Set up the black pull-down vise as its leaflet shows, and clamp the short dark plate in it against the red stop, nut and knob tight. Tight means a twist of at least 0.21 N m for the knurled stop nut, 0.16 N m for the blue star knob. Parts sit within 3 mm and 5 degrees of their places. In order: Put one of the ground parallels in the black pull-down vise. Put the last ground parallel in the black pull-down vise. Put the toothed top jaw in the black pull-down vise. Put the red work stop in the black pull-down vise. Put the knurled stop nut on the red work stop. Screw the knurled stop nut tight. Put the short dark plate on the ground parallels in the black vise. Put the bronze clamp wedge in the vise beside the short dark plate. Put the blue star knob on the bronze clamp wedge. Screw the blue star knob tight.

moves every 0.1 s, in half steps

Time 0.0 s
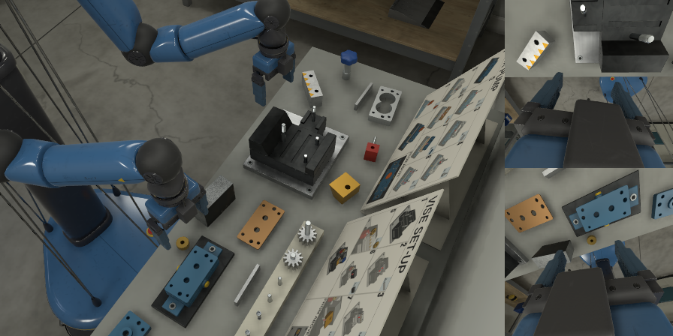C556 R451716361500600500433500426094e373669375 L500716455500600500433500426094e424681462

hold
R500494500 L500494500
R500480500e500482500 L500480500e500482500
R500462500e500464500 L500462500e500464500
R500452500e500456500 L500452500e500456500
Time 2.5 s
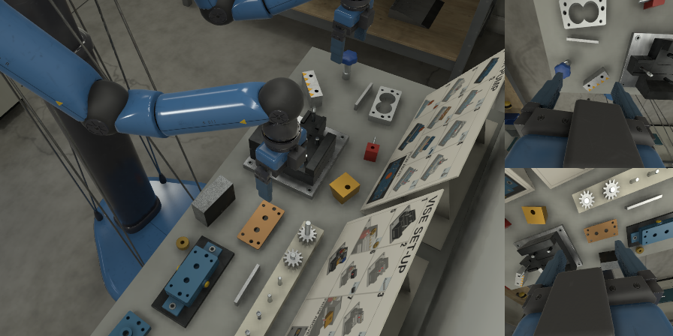C556 R504703380500600500436500423094e423656390 L548703476500600500436500423094e469667479

B513522504
B507511502
hold
hold
hold
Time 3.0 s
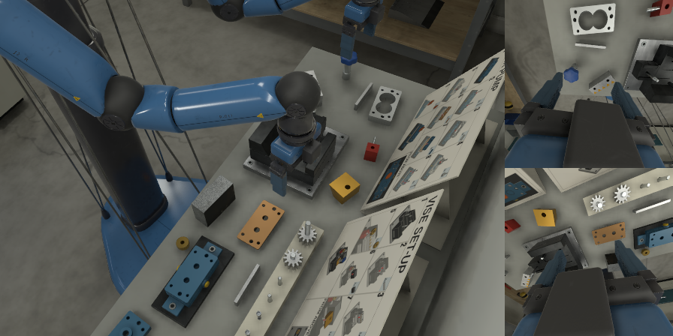C556 R508703382500600500437500423094e430656392 L552703478500600500437500423094e476667481

hold
hold
hold
hold
hold
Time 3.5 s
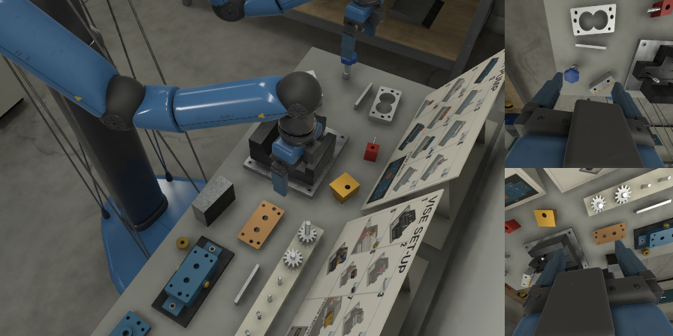C556 R509703382500600500437500423094e430656392 L553703479500600500437500423094e476667481

hold
R496498498500498500500
R495500492500490500500
R491502485500480500460
R482508471500462500460
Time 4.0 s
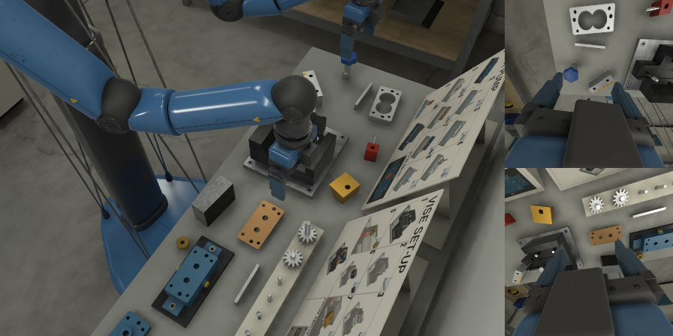C556 R507703380500600500446500416094e429656392 L552703478500600500437500423094e476667481

R473512458500444500460
R466518450500434500500
R464520445500430500500
R464522445500428500460
R466522444500426500460
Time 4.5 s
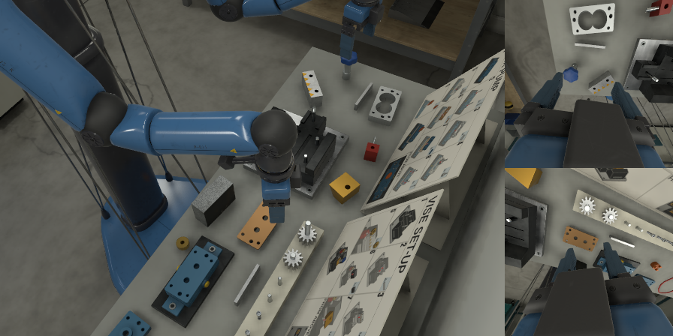C556 R498708367500600501501501400054e422660387 L552703478500600500437500423094e476667481

R466526446500426500472
R466530446498428500500
R464536446498428500500
R466542446500428500500
R468554450500434500500
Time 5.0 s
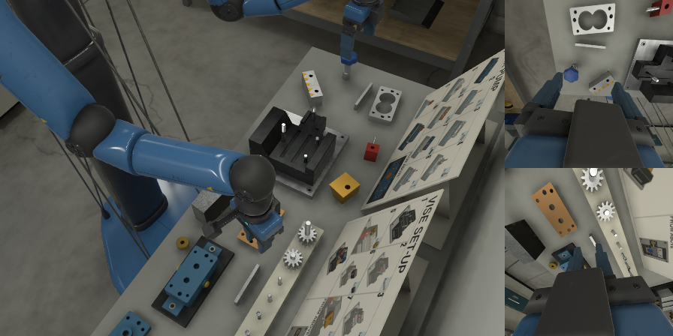C556 R488719350500600501569501428026e416662383 L552703478500600500437500423094e476667481

R473564458500444500500
R480564471498462500500
R489556485498476498500
R495536492
R500518498500496500500
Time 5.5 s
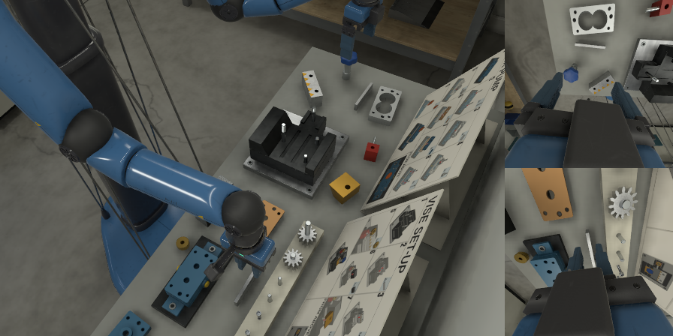C556 R484733345500600500586500449026e414663381 L552703478500600500437500423094e476667481

R500506500
hold
hold
R500506502
R502514502
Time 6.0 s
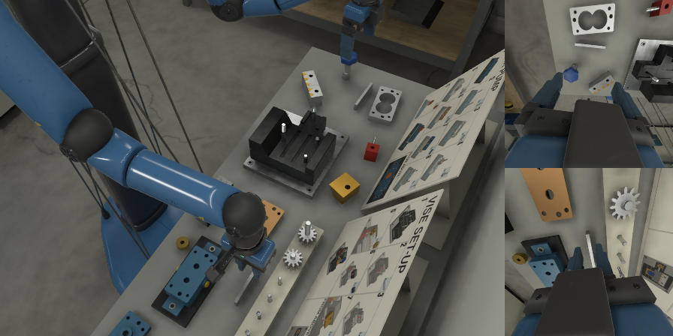C556 R484735345500600500586500449026e414663380 L552703478500600500437500423094e476667481

R502522502500502500500
R502530504
R502534504
R500530502
R500520500
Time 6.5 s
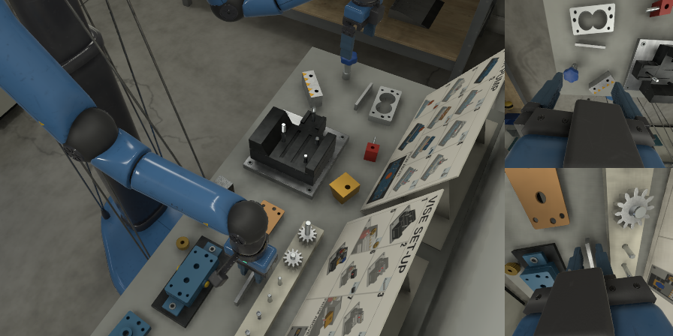C556 R485743346499600501586501449026e416661380 L552703478500600500437500423094e476667481

R500512500
hold
hold
R500500500500500498474
hold
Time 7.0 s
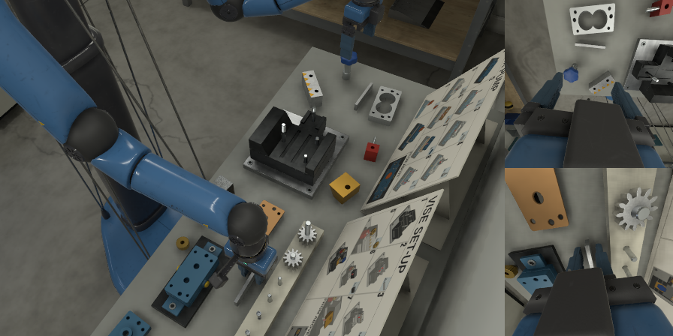C556 R485744346500600501586500449026e417661379 L552703478500600500437500423094e476667481

hold
hold
hold
hold
R500498500
R500492500
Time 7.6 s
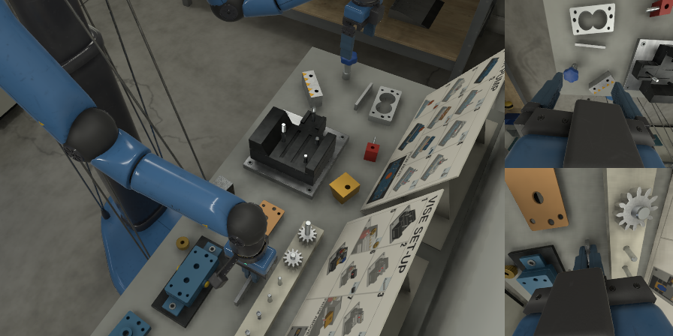C556 R485744345500600501586500449008e416661379 L552703478500600500437500423094e476667481

R500482500
R498468500
R498458500
R500460500
R500470500
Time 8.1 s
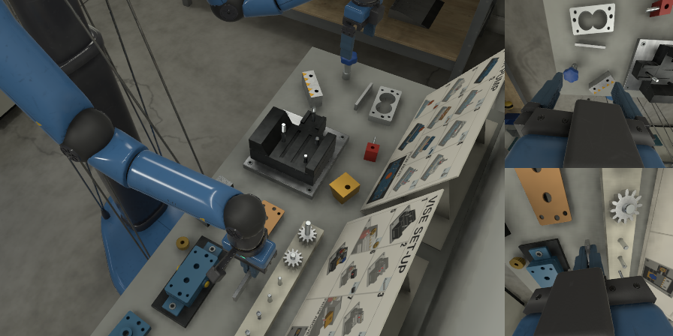C556 R485737345501600500586500449008e414663381 L552703478500600500437500423094e476667481

R500484500
hold
hold
hold
hold
R500498502498500500500
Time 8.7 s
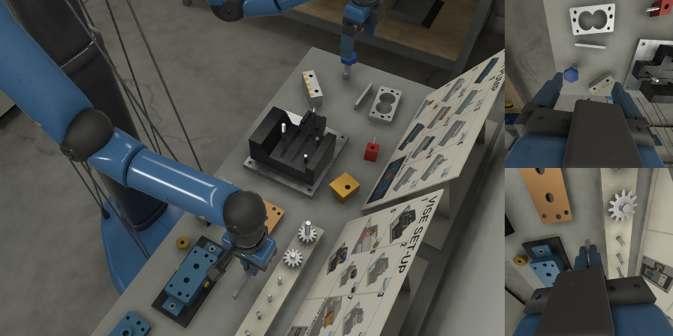C556 R485734345501600500586500449008e414663381 L552703478500600500437500423094e476667481

hold
R500498500
hold
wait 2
R500480504
R505462510
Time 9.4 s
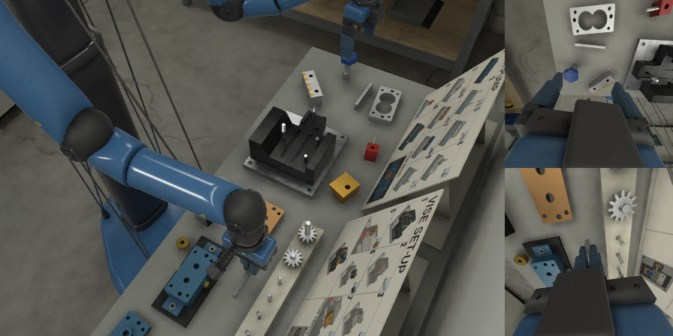C556 R485732346501600500586500449008e414663381 L552703478500600500437500423094e476667481

R514442525500500502500
R523430542
R537436565
R548452585
R555470594
